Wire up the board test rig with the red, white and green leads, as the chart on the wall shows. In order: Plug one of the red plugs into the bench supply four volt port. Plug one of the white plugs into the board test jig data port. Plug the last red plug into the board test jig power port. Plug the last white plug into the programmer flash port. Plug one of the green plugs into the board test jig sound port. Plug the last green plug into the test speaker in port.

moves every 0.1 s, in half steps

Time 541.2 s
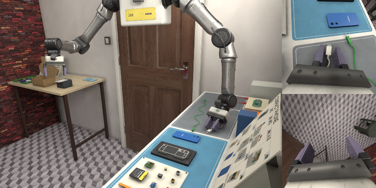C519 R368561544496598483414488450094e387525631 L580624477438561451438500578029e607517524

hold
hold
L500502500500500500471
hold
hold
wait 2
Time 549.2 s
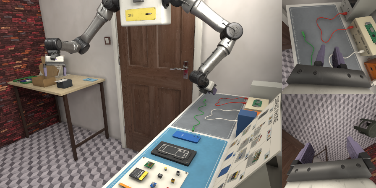C519 R368561544496598483414488450094e387525631 L606598551563562547560500420024e629512554

L479520606500442500500
L479538594500444500500
L482552578500448500500
L489554557500458500500
L495548536500472500500
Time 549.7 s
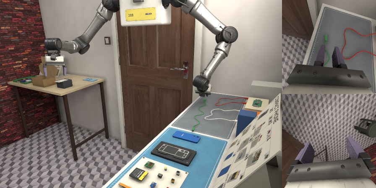C519 R368561544496598483414488450094e387525631 L602610573536562570589500455024e628517568

L498532518500486500500
L500516508
hold
hold
hold
L509510524500498500500
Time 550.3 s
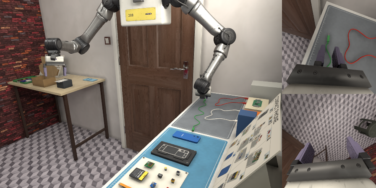C519 R368561544496598483414488450094e387525631 L602613574533562571591500458024e626519570

L521522547
L525530556
L521534547
L514532533
L508526522500498502500
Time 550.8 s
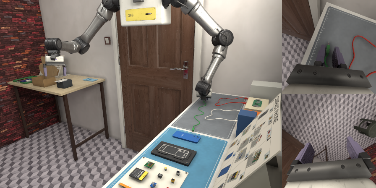C519 R368561544496598483414488450094e387525631 L607621587533561572591500459024e625521576

L504518509
L504512503500500500500
hold
L500502500
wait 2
L500502500500500500476
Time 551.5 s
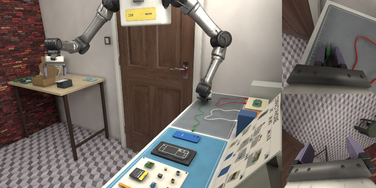C519 R368561544496598483414488450094e387525631 L608624588532561572591500460024e623523576

hold
hold
hold
hold
hold
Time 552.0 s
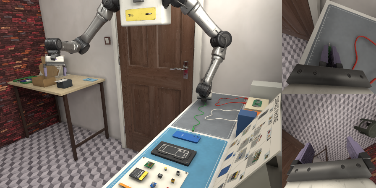C519 R368561544496598483414488450094e387525631 L608624588532561572591500459009e623523576

hold
hold
L498490502
L500474502500502500500
L505446495500510500500
L511424486500520500500
